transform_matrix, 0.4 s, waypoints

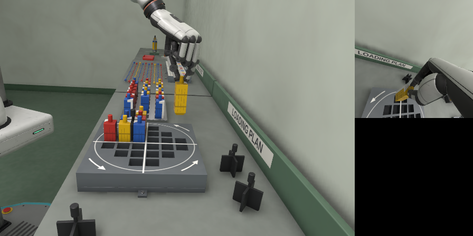R 668 240 277, 5 1 -100, 100 0 5, 0, tips 21 51 176, 23 80 178, 9 64 89, -14 60 80, -31 59 72. Camera 907 -492 443, -29 88 -37, 94 34 7
matrix: 0.003 0.999 0.051 0.668 1.000 -0.004 0.015 0.240 0.015 0.051 -0.999 0.277; gripper: 0.000; thumb: 0.021 0.051 0.176; index: 0.023 0.080 0.178; middle: 0.009 0.064 0.089; ring: -0.014 0.060 0.080; little: -0.031 0.059 0.072

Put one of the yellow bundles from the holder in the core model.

matrix: 0.005 0.998 0.061 0.689 1.000 -0.006 0.015 0.224 0.015 0.060 -0.998 0.265; gripper: 0.001; thumb: 0.023 0.067 0.172; index: 0.025 0.066 0.173; ring: -0.015 0.060 0.080; little: -0.030 0.059 0.073
